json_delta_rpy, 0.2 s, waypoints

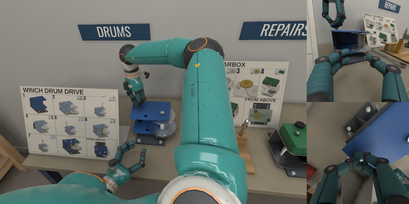R 569 -135 144, 0 1 -100, -77 -64 0, 0, tips 0 -4 140, 12 0 141, -12 -6 138. L 379 -124 74, 79 -61 0, -61 -79 0, 38, tips 0 28 145, 12 -27 147, -12 -27 146. Base. Camera -12 -182 648, 75 -4 -66, -10 -99 -6

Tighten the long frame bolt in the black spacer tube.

{"right": {"position": {"x": -3.9, "y": 0.2, "z": -2.0}, "rotation": {"roll": -0.3, "pitch": 0.6, "yaw": -1.8}, "thumb": {"thumb_x": 0.0, "thumb_y": 23.7, "thumb_z": -17.3}, "index": {"index_x": 0.0, "index_y": -16.1, "index_z": -9.4}, "middle": {"middle_x": 0.0, "middle_y": -11.1, "middle_z": -6.0}}, "left": {"position": {"x": -0.6, "y": 0.2, "z": 0.1}, "thumb": {"thumb_x": 0.0, "thumb_y": 0.1, "thumb_z": 0.0}, "index": {"index_x": 0.0, "index_y": -0.4, "index_z": 0.4}, "middle": {"middle_x": 0.0, "middle_y": -0.3, "middle_z": 0.1}}, "base": {"forward": -0.3, "left": 0.1, "turn_left": 0.0}}
